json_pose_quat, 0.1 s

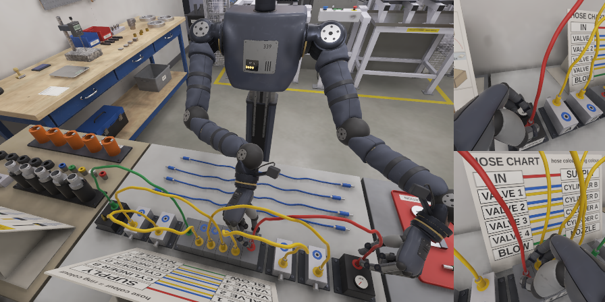R 686 72 98, 35 45 -82, 80 -60 1, 7, tips 14 31 124, 17 61 126, 7 45 63, -10 43 55, -22 42 51. L 668 353 96, -4 -66 -75, -100 6 0, 6, tips 15 -32 124, 16 -61 126, 7 -45 63, -10 -43 56, -22 -41 51. Base. Camera 940 95 674, -69 -20 -70, -24 97 -4
{"right": {"position": [0.686, 0.072, 0.098], "rotation": [0.130, -0.854, -0.426, -0.268], "gripper": 0.007, "thumb": [0.014, 0.031, 0.124], "index": [0.017, 0.061, 0.126], "middle": [0.007, 0.045, 0.063], "ring": [-0.010, 0.043, 0.055], "little": [-0.022, 0.042, 0.051]}, "left": {"position": [0.668, 0.353, 0.096], "rotation": [0.254, 0.642, -0.681, 0.241], "gripper": 0.006, "thumb": [0.015, -0.032, 0.124], "index": [0.016, -0.061, 0.126], "middle": [0.007, -0.045, 0.063], "ring": [-0.010, -0.043, 0.056], "little": [-0.022, -0.041, 0.051]}, "base": [0.000, 0.000, 0.000]}

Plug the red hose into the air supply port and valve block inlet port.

{"right": {"position": [0.686, 0.072, 0.097], "rotation": [0.130, -0.855, -0.426, -0.267], "thumb": [0.014, 0.030, 0.124], "index": [0.016, 0.062, 0.125], "middle": [0.007, 0.043, 0.070], "ring": [-0.010, 0.041, 0.061], "little": [-0.022, 0.040, 0.056]}, "left": {"position": [0.669, 0.354, 0.096], "rotation": [0.256, 0.642, -0.681, 0.241], "gripper": 0.007, "index": [0.016, -0.062, 0.125], "middle": [0.007, -0.044, 0.070], "ring": [-0.010, -0.041, 0.062], "little": [-0.022, -0.039, 0.056]}}
